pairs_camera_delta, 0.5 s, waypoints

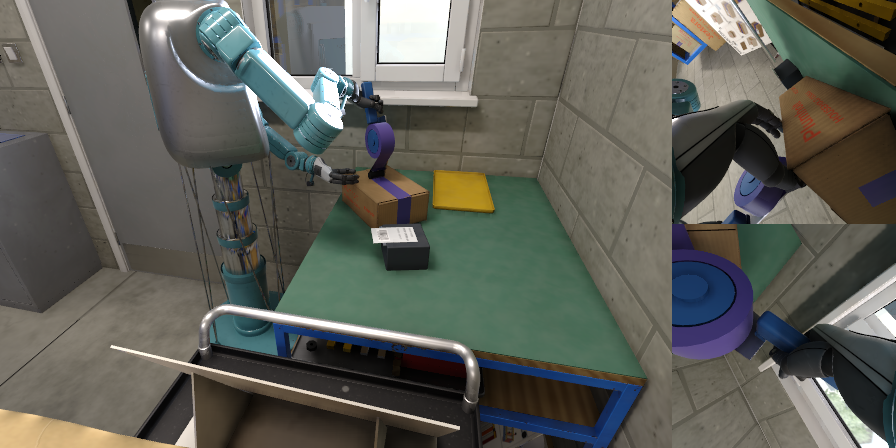R 164 -394 1182, 100 5 -3, 4 -6 100, 0, tips 42 71 102, 20 36 98, 7 38 67. L 59 -163 1253, 100 3 8, -6 -42 90, 70, tips 12 -4 124, 20 -89 125, 4 -89 125. Base. Camera 1409, -3 -87 -49

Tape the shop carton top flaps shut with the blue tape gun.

R: position x=-31 y=-26 z=+69 rotation rx=-1.3 ry=+0.9 rz=-0.9 thumb thumb_x=-3 thumb_y=+18 thumb_z=-17 index index_x=-1 index_y=-5 index_z=-5 middle middle_x=+1 middle_y=+2 middle_z=-8 | L: position x=+0 y=+5 z=+4 rotation rx=+0.1 ry=-0.2 rz=+0.6 grip=+1 thumb thumb_x=+8 thumb_y=+0 thumb_z=+1 index index_x=+2 index_y=-1 index_z=+0 middle middle_x=+0 middle_y=+0 middle_z=+0 | base forward=+0 left=+0 turn_left=+0.0
